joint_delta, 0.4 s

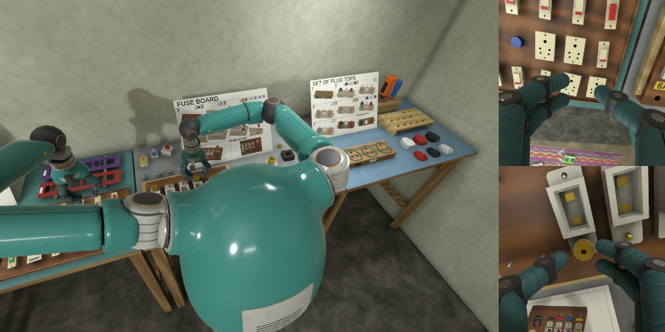R joints 94 21 -78 95 -94 86 -165, 367 75 77, 1 -1 -100, 21 98 -1, 28, tips 0 -23 145, 12 22 147, -12 22 147. L joints 74 116 -70 125 -74 77 -58, 298 436 173, 1 0 -100, 9 -100 0, 25, tips 0 22 145, 12 -21 146, -12 -21 146. Torso joints 485. Base. Camera -331 162 856, 63 -28 -72, -35 -93 6

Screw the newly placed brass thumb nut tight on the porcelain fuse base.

R490495491491489490496501t500500500i500500500m500500500 L500500500500500500500501t500500500i500500500m500500500
